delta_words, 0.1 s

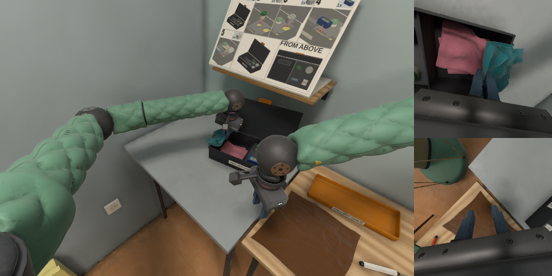R 150 504 301, 0 100 0, -25 0 97, 35. L 87 575 714, -7 99 13, -85 -13 51, 5. Base. Head 20 39. Camera 676, 0 64 77, 100 0 0

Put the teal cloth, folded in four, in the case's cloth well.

R down 1 L right 28 down 24 near 14 tipleft 3 open 2 B500500500 E500499
